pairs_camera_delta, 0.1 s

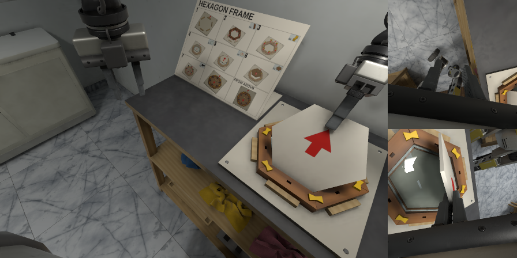R 301 -12 390, -35 85 40, -60 12 -79, 4. L -137 -81 384, 0 67 75, 96 -20 18, 38. Base. Camera 444, 0 -67 -75

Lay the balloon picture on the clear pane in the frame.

R: position x=+0 y=-1 z=+0 rotation rx=+0.0 ry=-0.1 rz=+0.1 grip=+17 | L: position x=+0 y=+0 z=+0 | base forward=+0 left=+0 turn_left=+0.0
